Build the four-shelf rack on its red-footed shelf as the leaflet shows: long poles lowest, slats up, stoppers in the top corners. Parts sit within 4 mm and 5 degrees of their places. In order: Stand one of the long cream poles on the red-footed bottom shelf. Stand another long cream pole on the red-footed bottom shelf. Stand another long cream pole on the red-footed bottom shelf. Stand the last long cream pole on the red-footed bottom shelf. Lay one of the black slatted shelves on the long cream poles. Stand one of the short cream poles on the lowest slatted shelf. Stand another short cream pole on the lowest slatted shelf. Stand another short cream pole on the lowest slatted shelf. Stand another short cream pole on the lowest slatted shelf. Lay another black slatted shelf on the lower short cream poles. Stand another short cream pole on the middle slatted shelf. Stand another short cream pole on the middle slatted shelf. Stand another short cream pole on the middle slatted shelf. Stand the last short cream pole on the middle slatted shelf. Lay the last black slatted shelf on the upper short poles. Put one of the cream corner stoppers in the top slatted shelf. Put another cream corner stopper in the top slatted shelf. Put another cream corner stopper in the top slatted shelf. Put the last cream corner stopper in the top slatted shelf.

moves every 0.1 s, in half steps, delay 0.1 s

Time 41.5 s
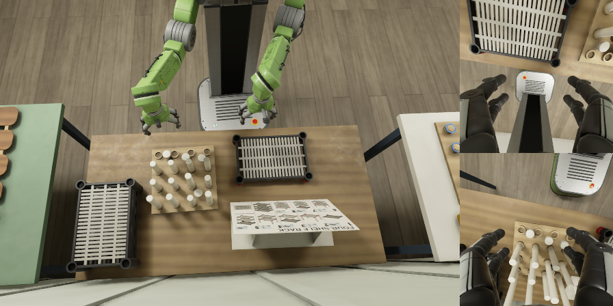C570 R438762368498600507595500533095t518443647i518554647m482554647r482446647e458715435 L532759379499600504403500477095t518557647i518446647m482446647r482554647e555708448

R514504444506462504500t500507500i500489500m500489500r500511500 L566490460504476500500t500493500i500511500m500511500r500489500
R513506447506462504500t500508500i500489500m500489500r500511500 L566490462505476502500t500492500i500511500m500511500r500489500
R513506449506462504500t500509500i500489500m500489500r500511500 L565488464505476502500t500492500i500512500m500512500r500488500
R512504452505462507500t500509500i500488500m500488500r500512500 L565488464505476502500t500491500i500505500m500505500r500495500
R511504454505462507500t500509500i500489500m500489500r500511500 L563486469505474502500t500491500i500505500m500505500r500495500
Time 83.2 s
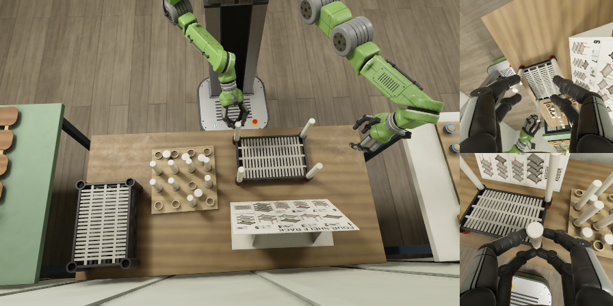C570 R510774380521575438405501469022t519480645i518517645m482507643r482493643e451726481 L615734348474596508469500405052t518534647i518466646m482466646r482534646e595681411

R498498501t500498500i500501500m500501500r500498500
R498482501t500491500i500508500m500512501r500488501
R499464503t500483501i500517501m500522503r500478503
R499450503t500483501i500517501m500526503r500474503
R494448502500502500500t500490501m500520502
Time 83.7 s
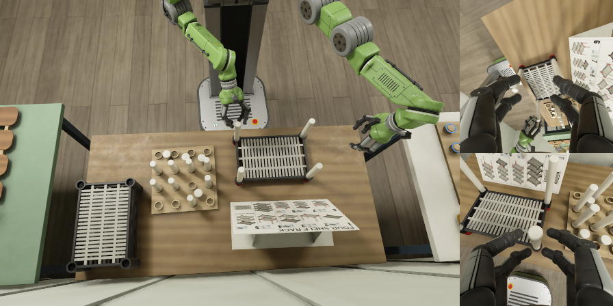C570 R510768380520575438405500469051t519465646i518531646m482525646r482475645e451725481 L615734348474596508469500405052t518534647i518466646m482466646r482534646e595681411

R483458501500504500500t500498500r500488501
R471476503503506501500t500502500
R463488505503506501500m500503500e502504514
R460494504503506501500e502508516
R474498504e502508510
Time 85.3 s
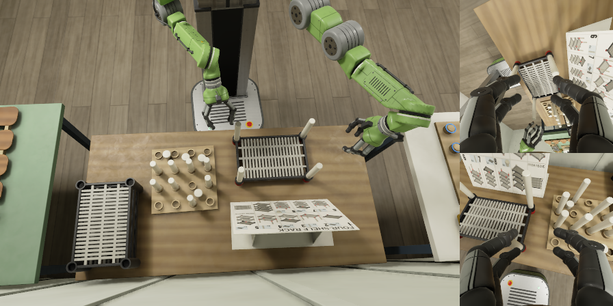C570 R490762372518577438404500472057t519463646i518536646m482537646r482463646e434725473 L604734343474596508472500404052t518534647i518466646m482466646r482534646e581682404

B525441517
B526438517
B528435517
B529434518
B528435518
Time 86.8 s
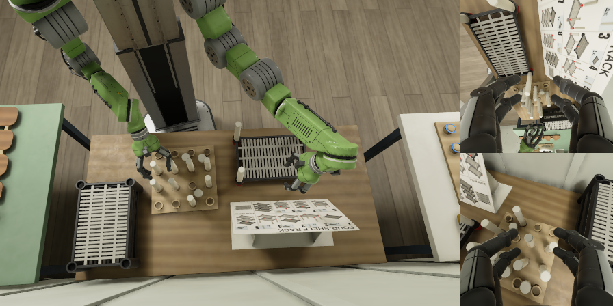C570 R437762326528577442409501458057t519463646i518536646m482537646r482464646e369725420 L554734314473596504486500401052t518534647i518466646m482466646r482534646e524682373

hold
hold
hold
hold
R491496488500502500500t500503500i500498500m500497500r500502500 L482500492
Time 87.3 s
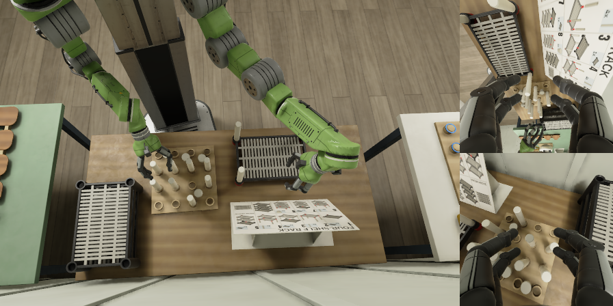C570 R438762326527577442409500458057t519463646i518536646m482537646r482464646e369725419 L555734314473596504486500401052t518534647i518466646m482466646r482534646e524682372

R490494474500504500500t500505499i500492499m500492499r500508499 L467504483
R485494458500508500500t500502500i500498500m500498500r500502500 L443514474
R476496448500512500500t500505499i500492499m500493499r500508499 L423522466
R470496437500516500500t500499501i500502501m500502501r500498501 L405530470500494498500
R462498433500520500500 L398532476500490498500
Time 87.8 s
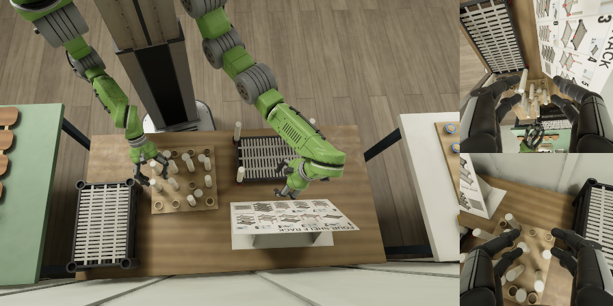C570 R434761316523577440407501464047t519468646i518530646m482531646r482469646e376726415 L542738307473596504486500401052t518534647i518466646m482466646r482534646e516689370

R458500431500522500500i500504501 L394532485500484498500
R456502432498524500500r500498500 L393530491500480500500
R454502432498526500500 L395530497500476500500
R452504433500526502500 L395530499500474500500
R450504433500528502500 L394530503500474500500
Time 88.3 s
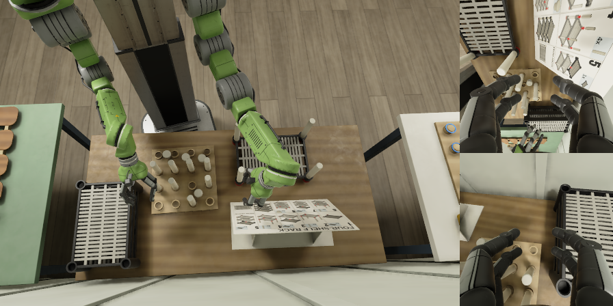C570 R424762299512577437402501482052t519466647i518533647m482534647r482466647e383728407 L517745304475597500501500400052t518534647i518466646m482466646r482534646e504701374

R449504436498528500500 L395530505500472500500
R447506438498530500500 L395530509500470500500
R446506440500530500500 L394530511500470500500
R446504440500530500500 L395528515500470502500
R444504441498528502500 L395526515500470502500
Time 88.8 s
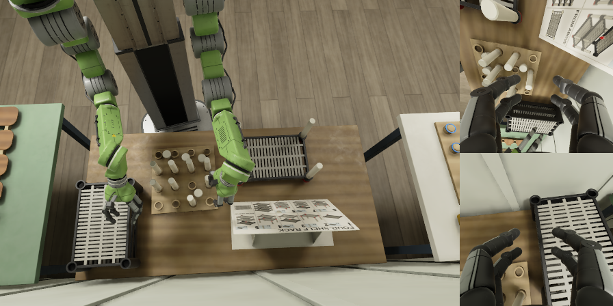C570 R410764282496577436400501507052t519466647i518534647m482534647r482466647e388729394 L490753305477597493527499404052t518534647i518466646m482466646r482534646e490716382

R444506441498528502500 L395528517500470502500
R442506443498528500500 L396526519500472502500
R441506446500528500500 L396526521498474502500
R441506446500526500500 L397526523498476502500
R441508446498524500500 L397526523499478504500
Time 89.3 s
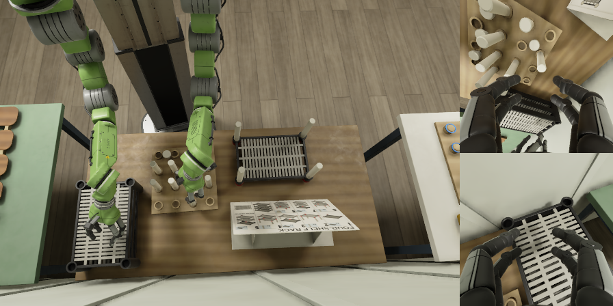C570 R394765266480577439405501532052t519466647i518534647m482534647r482466647e391728380 L463761309479597487551500414052t518534647i518466646m482466646r482534646e479725390

R439508446498524502500 L397526525499480504500
R439508448498522502500 L397524525498484502500
R437506448498518500500 L397524527498490502500
R438510450498512500500 L399524526
R438510452500508500500 L400526528
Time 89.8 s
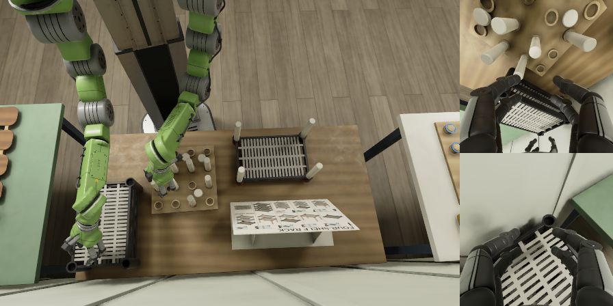C570 R375768251468577445414500551052t519466647i518534647m482534647r482466647e389723361 L433768316480597483564500423052t518534647i518466646m482466646r482534646e469730397

R443510457500504500500 L402526528498500502500
R449508464498502500500 L408524529
R459510472 L428520524
R471508482 L453514519
R488504490 L478508511
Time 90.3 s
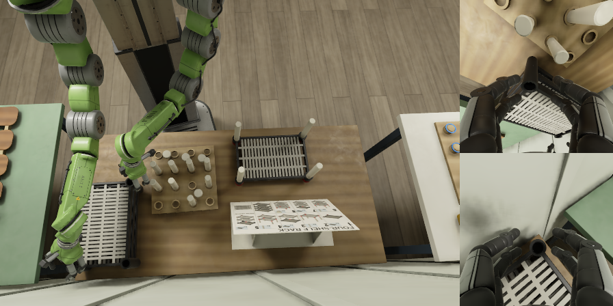C570 R362771241466577446416500554052t519466647i518534647m482534647r482466647e385719353 L411774322480596483564500423052t518534647i518466646m482466646r482534646e463730397

R498500498 L495500505498500502500
L502498502
hold
hold
hold
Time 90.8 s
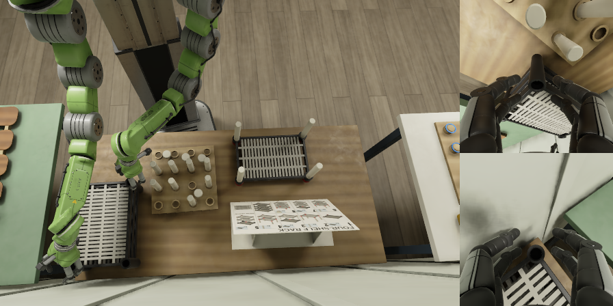C570 R360772240466576445416500554052t519466647i518534647m482534647r482466647e385719351 L408776323479596482564500423052t518534647i518466646m482466646r482534646e462730398

R503496503 L502498502
L504498501
hold
hold
hold
R503518503 L503522503
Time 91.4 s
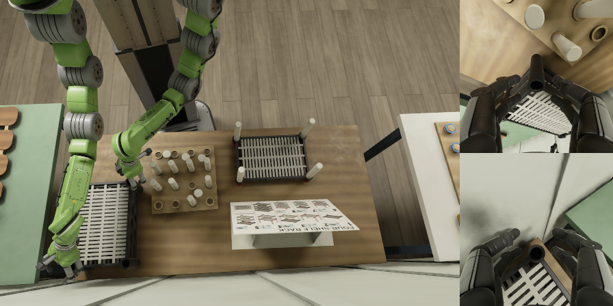C570 R361772240466576445416500554052t519466647i518534647m482534647r482466647e385719351 L409776323479596482564500423052t518534647i518466646m482466646r482534646e462730398

R505540505t500502500i500498500m500498500r500503500 L503544505t500498500i500502500m500502500r500498500
R505550505t500505499i500494499m500494499r500506499 L505552505t500495499i500507499m500507499r500493499
R503542503t500502500i500498500m500498500r500502500 L503544503t500498500i500502500m500502500r500498500
R502528502t500505499i500493499m500493499r500507499 L502530502t500494499i500508499m500508499r500492499
R500512502500500500500t500502500i500498500m500498500r500502500 L500514502t500498501i500501501m500501501r500499501
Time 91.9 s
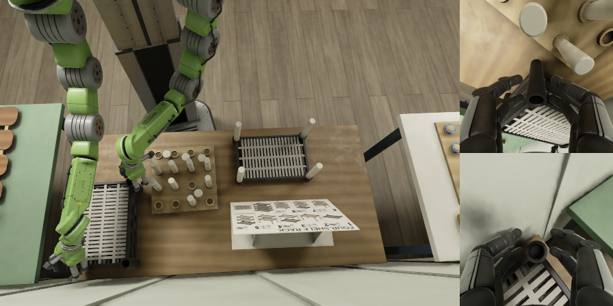C570 R361782240466577446416500554045t519469646i518530646m482530646r482470646e385720350 L409786323479596482564500423045t518531646i518470646m482470646r482530646e463732399

R501502504t500508500i500496500m500496500r500504500 Lt500493500i500504500m500504500r500496500
Rt500504501i500496501m500496501r500504501 Li500504501m500504501r500496501
Rt500504500 Lt500495500i500505500m500505500r500495500
Rt500504500i500496500m500496500r500499500 Lt500496500i500505500m500505500r500495500
Rt500503499i500496499m500496499r500504499 Lt500497500i500504499m500505499r500495499
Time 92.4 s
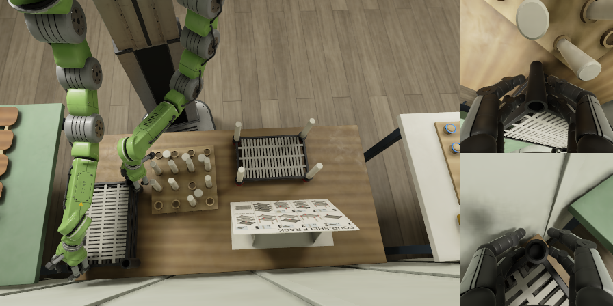C570 R361783240466577446416500554033t519476647i518525647m482526647r482474647e385720350 L409787323479596482564500423031t518523647i518476647m482475647r482526647e463732399

Rt500511496i500484494m500483494r500517494 Lt500490497i500514495m500516495r500484495
R500494502t500519492i500473488m500471488r500530488 L500496502t500484493i500524490m500527489r500473489
R502478502t500520491i500471486m500466485r500534485 L500478502t500486494i500520492m500526490r500474490
R501454504t500511495i500484493m500469487r500530488 L504456501t500507503i500491504m500503500r500496500
R499436506502504500500t500487506i500517508m500497501r500503501 L514436499500506500500m500504500
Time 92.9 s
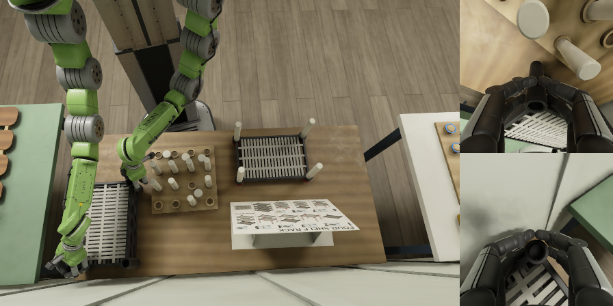C570 R361782240466577446416500554000t519492641i518504639m482524646r482476646e385720350 L409786323479596482564500423000t518509641i518496639m482476646r482524646e463732399

R501430512505510497500i500518508m500496501r500504501 L530428495502510500500m500505500r500495500
R512436518507514496500 L552436493503514497500m500507499
R526448523509516494500m500494499r500506500 L574450492503518497500m500508499r500493499
R537468529509520494500m500493498r500507499 L590468492503520495500m500508498
R544482533510522492500m500492498r500508499 L601482494503522495500m500509498r500492498
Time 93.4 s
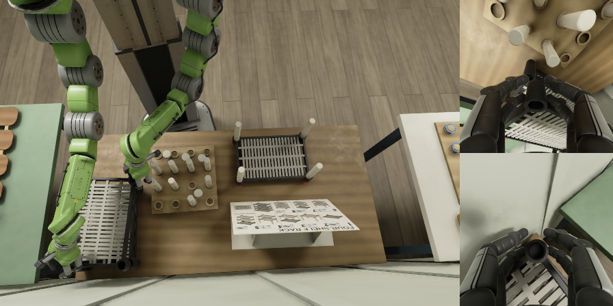C570 R364766244463581454422500563025t519480647i518520646m482525648r482475648e387716351 L421770321478597486555500416025t518520647i518480646m482475648r482525648e468730397

R546494539510524492500m500491498r500508498 L605492493503522495500m500509498r500491498
R544498543512524491500m500490498r500509498 L607498491503524493500m500510497r500490497
R543502548512526489500m500490497r500510497 L604502489505526493500m500511497r500489497
R542500550511528487500m500489497 L603500485503528493500
R543502554511528485500m500488497r500511497 L603498483502528491500m500512496r500488496
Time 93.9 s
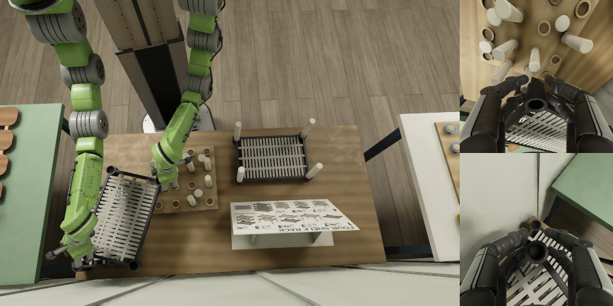C570 R375766255462588470437500578026t519479647i518521646m482524648r482476648e391715351 L448769318481598494536501407025t518520647i518480647m482476648r482525648e475728395

R544500558511530485500m500488496r500512496 L602498481502528491500r500487496
R544500562511530485500m500487496 L600496480502530491500m500513496
R545500566509532484500r500513496 L598496478500530492500m500514495r500486496
R546498568509532484500m500486496r500514496 L593494477500530492500r500486495
R546496570508532482500m500486495r500515495 L589492478500532492500m500515495r500485495
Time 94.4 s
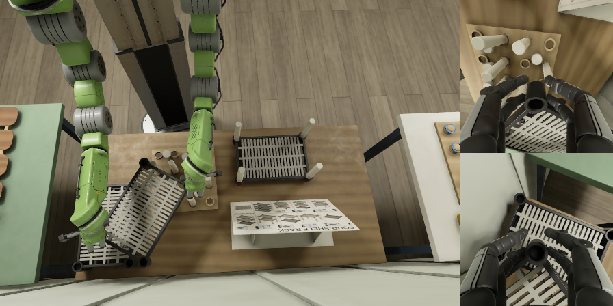C570 R385767268468593484458501591026t519479647i518521646m482524647r482475648e393715355 L471769313485599499513501401025t518520647i518480647m482476648r482524648e481724389

R546494570508530482500m500485495 L585490477498532492500
R549492573506532482500r500516494 L583490475498530490500m500516495r500484495
R551492575506532480500m500484495 L576488475498530490500m500517494
R551492575504532481500r500517494 L574486475498530490500r500483494
R556490576504530481500m500483494 L570484474498530492500m500518494
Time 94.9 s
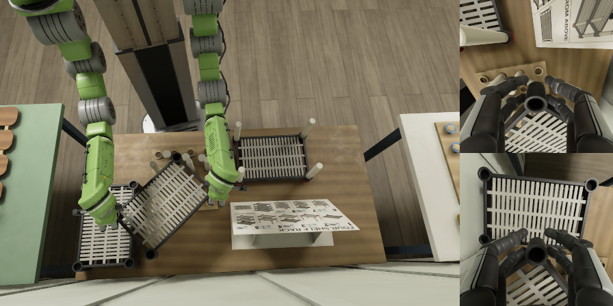C570 R398766287481598496484501599026t519479647i518521646m482524647r482476647e394717364 L493767306492600502485501401025t518520647i518480647m482476647r482524647e488717381

R558488577504530481500m500482494r500518494 L566482475496530493500m500519493r500482494
R561486579502530481500r500519494 L564480475496532493500r500482494
R565486580500532482500m500481494r500519493 L562480476496532493500m500520493r500481494
R567484579500532482500r500520493 L558478477496530491500
R569484579500530482500m500480493 L555478480494528491500m500521492r500480493
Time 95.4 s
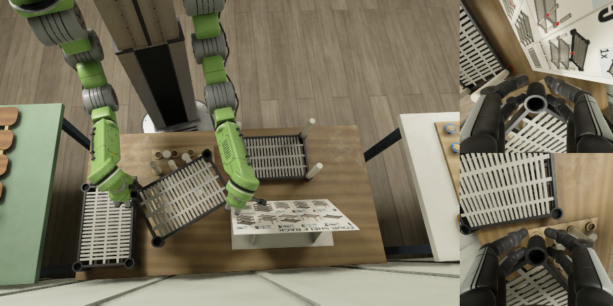C570 R414763306497600499512501599026t519479647i518521646m482524647r482476647e393721378 L511764298499600501458501409025t518520647i518480647m482476647r482524647e494710373

R570482577498528480500r500521493 L551474480494528493500
R572482576496528482500r500522492 L549474483497528495500m500522492r500479493
R574480574496528482500m500479493 L546474486497528495500
R575478571496526482500m500478492r500523492 L544474488494526493500m500523491r500478492
R577478571497524484500 L543474490494526493500
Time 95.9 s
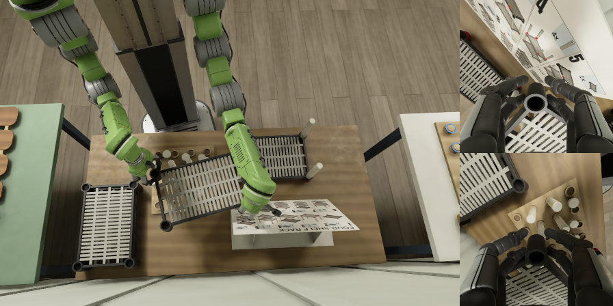C570 R435758327513599493539501592026t519479647i518521646m482524647r482476647e391728393 L526757293504600497435501424025t518520647i518480647m482476647r482524647e501703368

R579476570495524485500r500524491 L541472491495526495500m500524491r500477492
R579476569495524485500m500477492 L540470495495524497500
R580474564493522487500r500525491 L541470499495522497500m500525490r500476492
R582474564493520487500m500476491 L541470501495522495500m500526490
R581476562493520487500r500526490 L542474505495520495500r500475491
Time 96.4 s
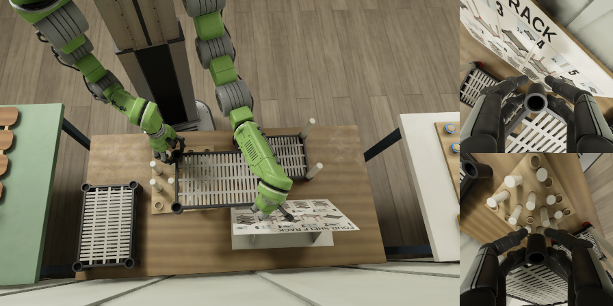C570 R454753342520597485557501582026t519479647i518521646m482524647r482476647e391731396 L536751290506599492421500438025t518520647i518480647m482476647r482524647e505700367

R576484557495518489500m500475491 L541480509495518497500m500527489
R571492550496514491500m500475490r500527490 L537488510498514498500r500474491
R551506538496510493500m500474490 L524504507498512498500m500528489
R530516524497506495500r500527489 L511518504498508498500r500474490
R511514512m500473490r500528489 L500514502m500529488r500473490
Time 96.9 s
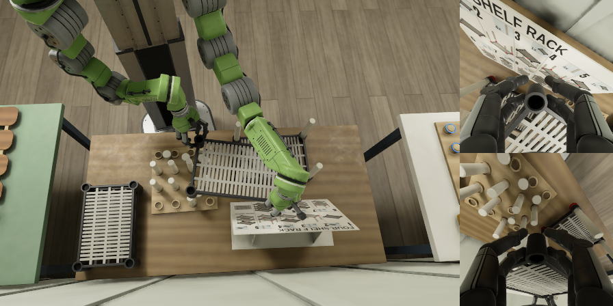C570 R473750355524594476569500573026t519479647i518521646m482524647r482476647e398733395 L547748291507599487413500451025t518520647i518480647m482476647r482523647e509698368

Rm500473489 L496502501
R496498501500500498500m500472489r500529488 Lm500530488
Lm500530487r500472489
Rm500471488
Rr500530488 Lm500531487r500471489 B500501501
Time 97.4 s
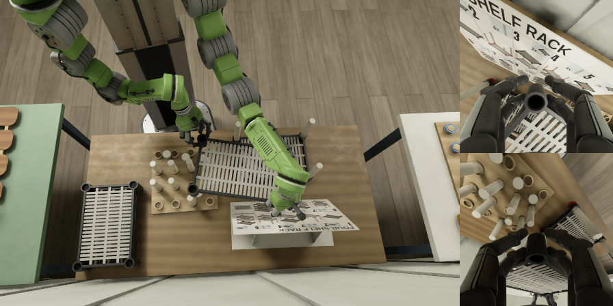C570 R474752356525594476570500572026t519479647i518521646m482524647r482477647e398734396 L547750291507599487412500452025t518520647i518480647m482476647r482523647e509699369

Rm500470488r500530487 Lm500531486r500471488 B498504511
Rr500531487 Lm500532486 B496509528
Lr500470488 B493514545
Rm500469487 Lm500533486 B492517554
Rr500532486 Lm500533485r500469487 B491516553
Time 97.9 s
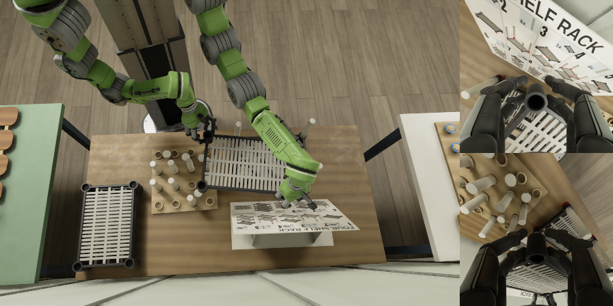C570 R481752361527594478564499577026t519479647i518521646m482524647r482477647e403734396 L559750302509599488416501446025t518521647i518480647m482476647r482523647e516699377

Rm500468486 Lm500534485 B493513544
Rr500533486 B496508525
Rr500533485 Lm500534484
Rm500467486 Lm500535484r500468486
Rm500467485r500534485
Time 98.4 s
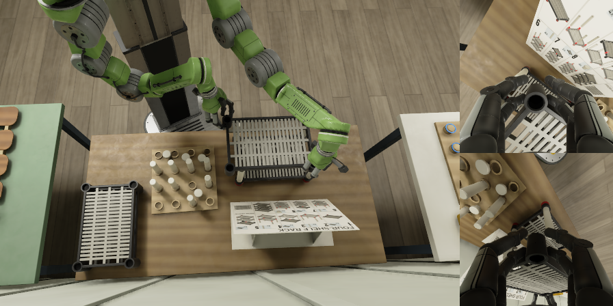C570 R496752374529594481554500584026t519479647i518521646m482524647r482477647e412734398 L580750325509599488423499436025t518521647i518480647m482476647r482523647e527699392

Rm500466485 Lr500467486
Rr500535484 Lm500536483
Lr500466485
Rm500465484
Rr500536483 Lm500537482
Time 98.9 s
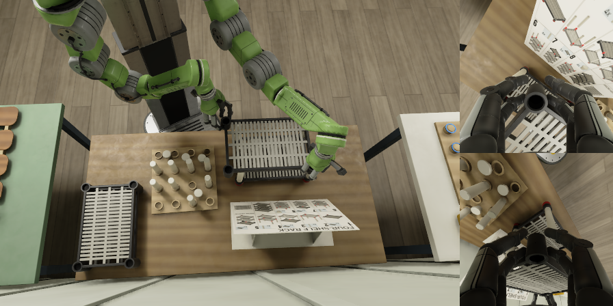C570 R495752373529594481554500584026t519479647i518521646m482524647r482477647e412734398 L579750324509599488423500436025t518521647i518480647m482477647r482523647e527699393

Rm500464484 Lr500465484
Rm500464483 Lm500538482
R498498502500500500500r500537483
Rm500463483r500537482 Lm500538481
R502498504m500463482 L502498504r500464483
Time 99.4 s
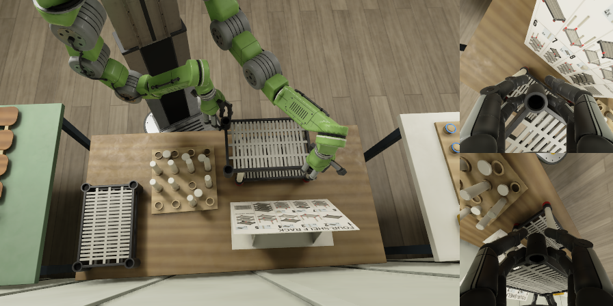C570 R495752373529594481555500584026t519479647i518521646m482523647r482477647e412734398 L579750324510599488423500436025t518521647i518480647m482477647r482523647e527699393

R512498508 L512498510
R524500513 L526496515r500463483
R532500517 L534496519r500463482
R534500519m500462482r500538482 L534500519
R530502517r500538481 L530502517
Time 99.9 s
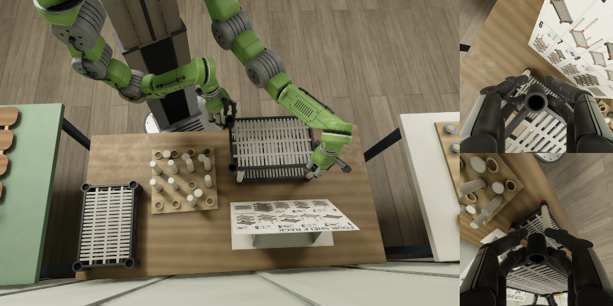C570 R501753376529594481555500584026t519479647i518521646m482523647r482477647e418733397 L585750327509599489423500436025t518521647i518480647m482477647r482523647e531698393

R526506513 L524504515
R518512512m500462481 L518510512r500462482
R512514508 L512516510r500462481
R508522506 L508520508
R504526504 L504524504
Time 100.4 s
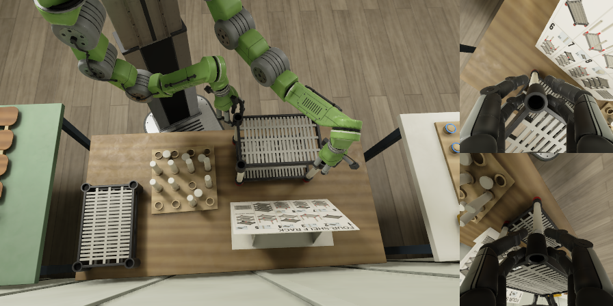C570 R507756378529594481555500584026t519479647i518521646m482523647r482477647e421734398 L591753329509599489423500436025t518521647i518480647m482477647r482523647e533697394

R500526504 L500526504
R498522502 L496522502
R496522502 L496520502
R496522500 L496522500
R498522502 L496522502
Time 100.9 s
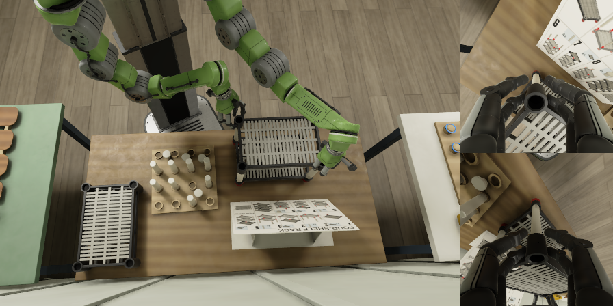C570 R508763379529594481555500584026t519479647i518521646m482523647r482477647e419736398 L592761330509599489423500436025t518521647i518480647m482477647r482523647e534700394

R498518500 L496516502
L498508502
L496504502
hold
R498506500
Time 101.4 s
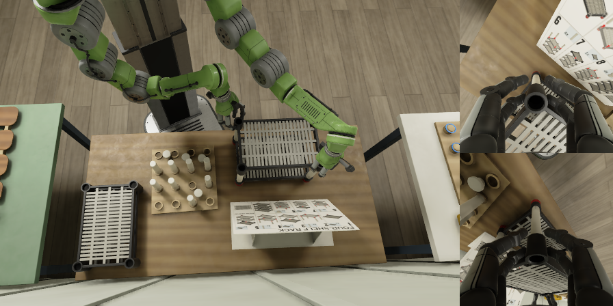C570 R508766379530594481555500584026t519479647i518521646m482523647r482477647e418736398 L592763330510599488423500436025t518521647i518480647m482477647r482523647e534700394

R500500500500500500500
hold
R498500500
hold
R498500500500500500500
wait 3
Rt500499500i500501500m500463482r500537482 Lt500501500i500499500r500463482
R498502500500498500500t500493500i500507500m500468484r500532484 Lt500506500i500494500m500532484r500468484
R498506502500496500500t500488500i500512500m500475487r500526487 L498504502500498500500t500512500i500488500m500526487r500474487
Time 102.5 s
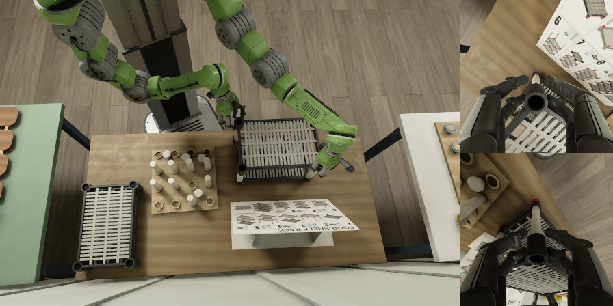C570 R508766379530594481555500584029t519478647i518522646m482523647r482477647e418736398 L592763330510599488423500436028t518522647i518478647m482477647r482523647e534700394

Rt500484500i500516500m500482490r500518490 Lt500516500i500484500m500519490r500481490
Rt500483500i500518500m500490493r500511493 Lt500518500i500481500m500511493r500489493
R496502500m500493495r500507495 Lm500507495r500493495
R496498500m500497498r500504497 L496496502m500504497r500497497
R496480502m500500499r500500499 L496478502m500500499r500500499
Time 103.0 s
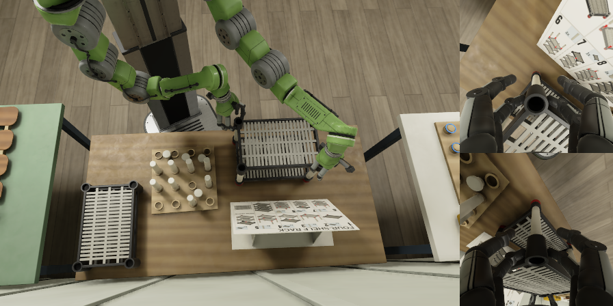C570 R508767379530594481554500584070t519457647i518543647m482525643r482475643e418736398 L592764330509599489424500435070t518543647i518457647m482476643r482525643e534701394

R498458502m500504501r500497501 L496456502500502498500m500497501r500503501
R498438502m500507502r500494502 L498442502m500493501r500506501
R500434500500498502500m500510502r500491502 L496444506m500491502r500509502
R504452500500494504500m500513503r500486503 L498460512m500486503r500513503
R510476498502490504500m500512502r500487502 L498480516m500487502r500513502
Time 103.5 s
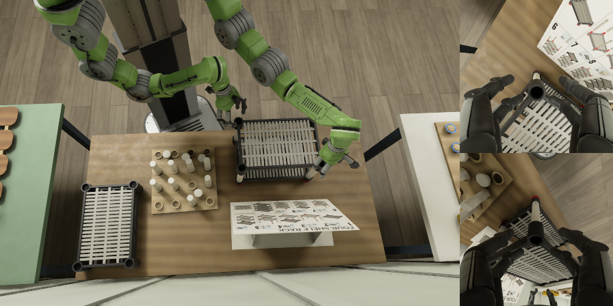C570 R508754379529594482552500585071t519457647i518544646m482535645r482466645e423733397 L592753331510599488423500436072t518544647i518456647m482466645r482534645e533698395

R508492498m500509501r500490501 L498494512m500490501r500510501
L498498506
hold
hold
Rm500501500
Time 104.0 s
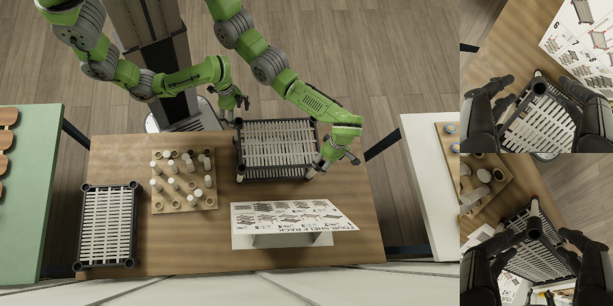C570 R510753378529594484550500587071t519456647i518544646m482543646r482457646e425732397 L592752332510599489423500436072t518544647i518456647m482457646r482543646e533698396

hold
R496500500 L496498500
R494500500
hold
hold
hold
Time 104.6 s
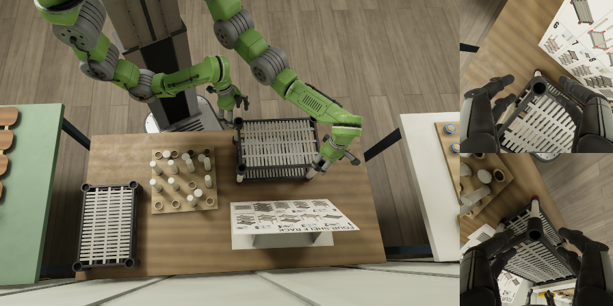C570 R509753378529594484550500587071t519457647i518544646m482544646r482456646e424732397 L592752332510599489423500436072t518544647i518456647m482456646r482543646e533698396

L496498502 B502503496
B507512483
B514525464
B520535449
R510504499 B523539444
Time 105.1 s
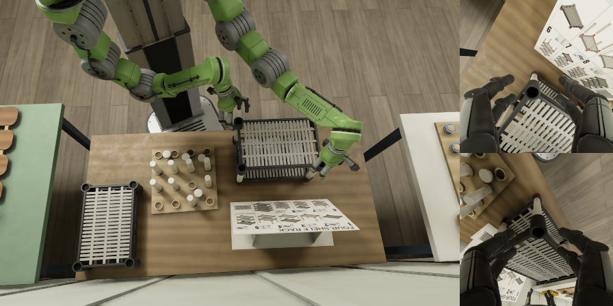C570 R511753373528594482555500583071t519457647i518544646m482544646r482456646e431732397 L590751322510599488419501441072t518544647i518456647m482456646r482543646e539698387

B522536449
B515526463
B507512482
hold
hold
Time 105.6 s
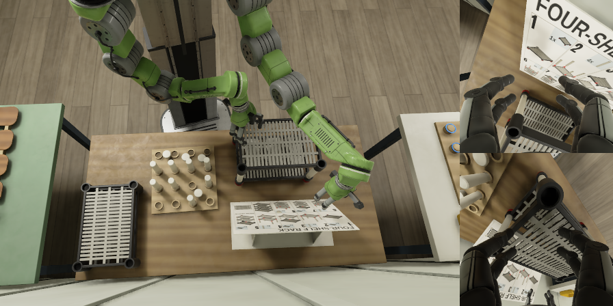C570 R520754362524595479566500575071t519457647i518544646m482544646r482456646e438732397 L592753300507599487412500452072t518544647i518456647m482456646r482543646e545699375

L491492506
hold
hold
hold
hold
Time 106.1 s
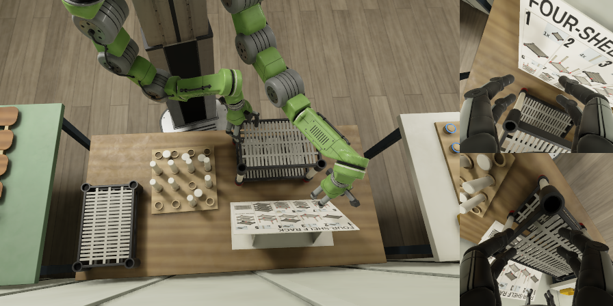C570 R518753363525594478566500575071t519457647i518544646m482544646r482456646e439732397 L589752301508599487412500452072t518544647i518456647m482456646r482543646e545698375

hold
hold
hold
R494490493t500506500i500494500m500494500r500506500 L509498514500498500500t500495500i500505500m500505500r500495500
R489482480t500511500i500489500m500489500r500511500 L523498530500494502500t500490500
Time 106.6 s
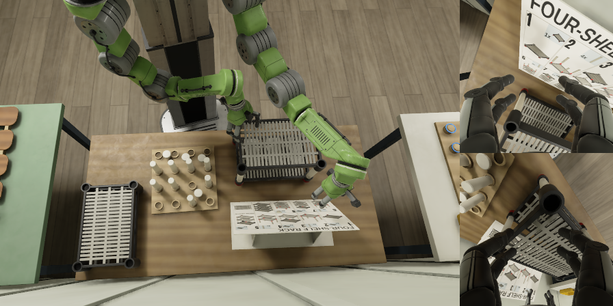C570 R518753363525594478566500575071t519457647i518544646m482544646r482456646e438732397 L589752301508599487412500452072t518544647i518456647m482456646r482543646e545699375

R470488458500498500500t500512500i500488500m500488500r500512500 L536500551502490502500t500495500i500505500m500505500r500495500
R449500440498494500500t500511500i500489500m500489500r500511500 L542500566502486502500t500495499i500505500m500505500r500495500
R437512432500482502500t500509498i500487498m500487498r500513498 L546502578502484502500i500505500m500505500r500495500
R436520436503470505500t500502500i500499500m500499500r500501500 L547500582504480501500t500499500i500502500m500501500r500499500
R443522445506464509500t500504499i500495499m500495499r500505499 L548500586505478503500t500492499i500510499m500510499r500490499
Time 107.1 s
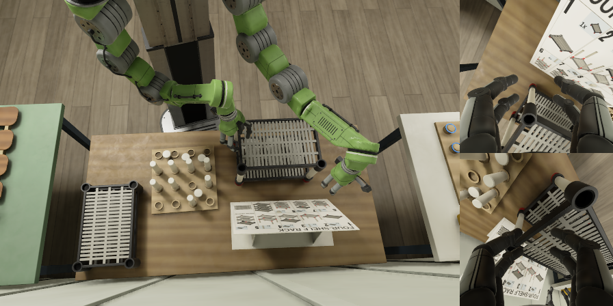C570 R507753349526595481558500581038t519473646i518527646m482527646r482473646e433733394 L601752316508599489418500442056t518535646i518464647m482464646r482536646e549703384

R449522456505464511500t500499501i500502501m500502501r500498501 L550500585505476503500t500499500i500502500m500502500r500498500
R453520464505464513500 L550500587505476503500t500495499i500509499m500509499r500491499
R452520470505464513500m500501501 L547500588505474503500t500503501i500498501m500498501r500502501
R453516474503466514500 L543496589505472503500
R454516478501466514500 L541496589505472503500r500504501
